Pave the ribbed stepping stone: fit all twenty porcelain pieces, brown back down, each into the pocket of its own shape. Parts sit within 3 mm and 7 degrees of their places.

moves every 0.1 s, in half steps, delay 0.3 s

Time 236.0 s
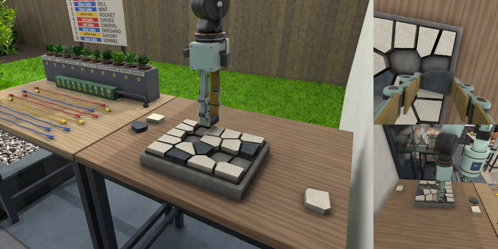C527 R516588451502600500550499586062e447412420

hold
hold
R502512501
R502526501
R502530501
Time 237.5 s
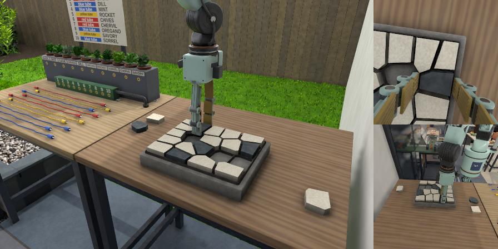C527 R514596451500600500551500586071e450417422

R500484500
R497468503500500500494
R483454517
R463456537500498500500
R441472557
R427494572
R423512579499498502500
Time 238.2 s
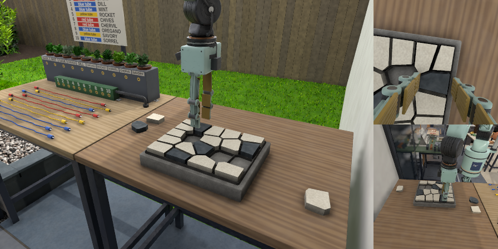C527 R510588456500600500551500586065e444410423

R422520578
R423526576502498501500
R424532575502498501500
R426534576502498501500
R427536575503498503500
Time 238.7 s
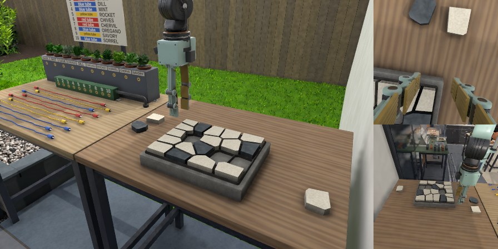C527 R490590476501600499550500587065e434409438

R436536564503498503500
R449532551
R464526538503498503500
R477518522
R491508508
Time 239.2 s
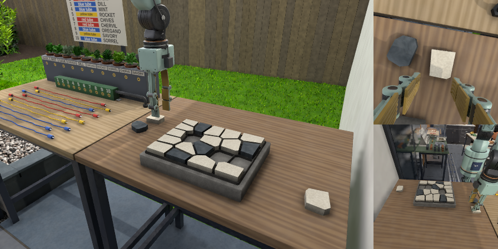C527 R471600496501600499548500588065e426414454

R499502502502500501500
hold
hold
R498514499
R500526497
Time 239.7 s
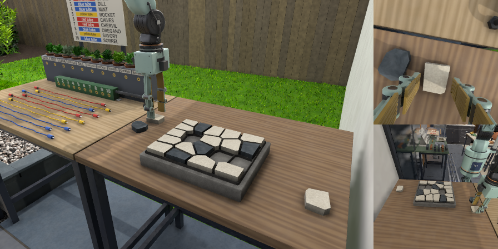C527 R469602498500600500548500588065e426415457

R501524498
R500512500500500500477
R500506500
R500506500
hold
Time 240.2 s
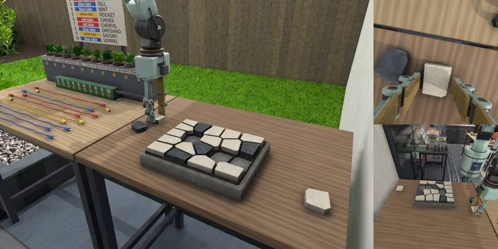C527 R469606497500600500548500588065e427418458

hold
hold
R503484497
R508468491500496500500
R521452471500486500500
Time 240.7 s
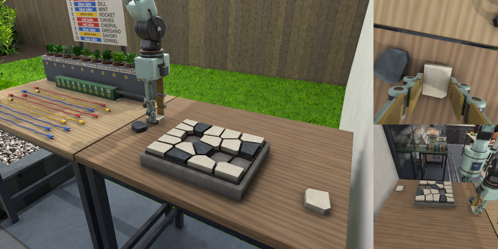C527 R469607497500600500548500588051e428419458

R537444451500478500500
R555446426500468503500
R566456412499460502500
R574468405500458500500
R574472403498456499500
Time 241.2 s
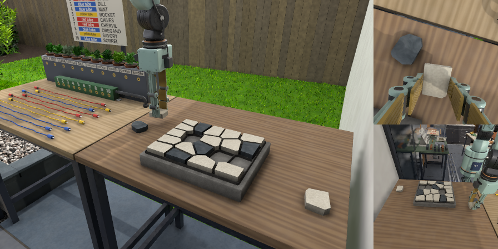C527 R476595487500600501532499595051e428410447

R575478401497456497500
R575486401497456497500
R576490399497454497500
R576490399497454497500
R576492399497456497500
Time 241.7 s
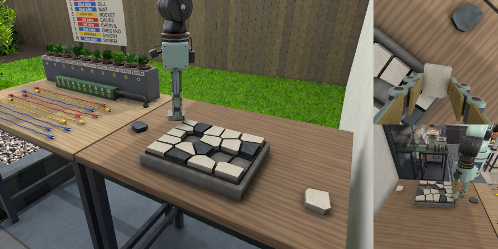C527 R496588460499600502491498600051e438406426

R576496399497456497500
R578500401497454497500
R576502399497454497500
R576504399497456497500
R574506403498456496500
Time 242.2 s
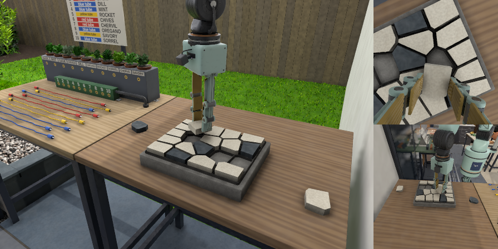C527 R517586432498600501449498586051e449409408

R568510413498460496500
R556510427498468496500
R539512452497478497500
R523514472497486497500
R510508490
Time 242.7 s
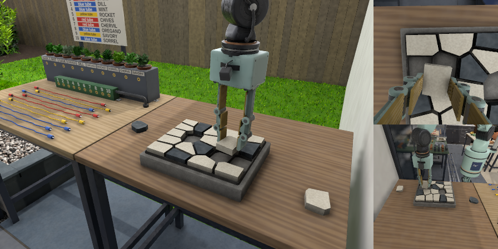C527 R535588407498600502420498560051e459416392

hold
hold
R502500501498500499500
R502500501
hold
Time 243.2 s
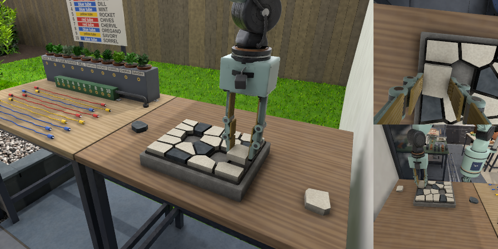C527 R538590403500600500417500555051e461417390

R500502500
R500512500
R500524500
R500528500
R500522500
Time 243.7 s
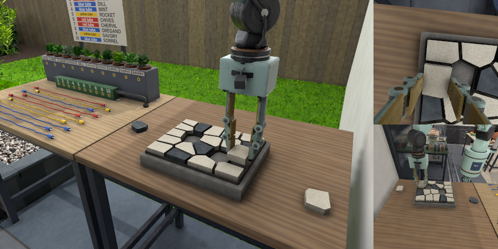C527 R539591403500600500417500555051e461418390

R500512500
R500506500500500500510
R500502500500500500508
hold
hold
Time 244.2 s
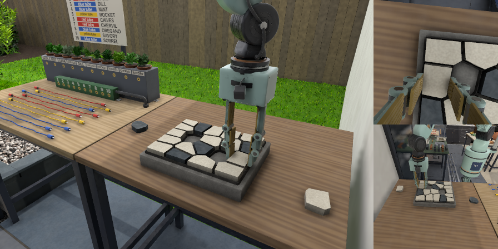C527 R539596403500600500417500555051e464422391

hold
hold
R500486500
R504468498500500500507
R521452486500498500500
R541452471500494500500
